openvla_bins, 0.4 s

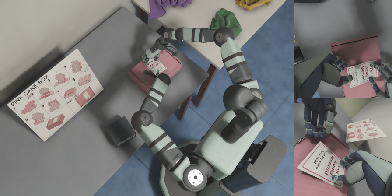R 25 -202 1691, -4 39 92, -91 36 -19, 36, tips 13 15 104, 17 63 105, 4 64 105, -10 64 102. L 54 -120 1633, 6 -65 76, 17 -74 -65, 26, tips 13 -20 104, 18 -59 105, 4 -59 105, -10 -59 102. Base. Camera 1585, 2 -38 -93

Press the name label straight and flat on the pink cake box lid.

128 128 128 128 128 128 118 128 128 128 128 128 128 128 128 128 128 128 128 124 159 88 128 128 128 82 128 128 128 128 128 128 128 128 128 128 128 128 128 128 128
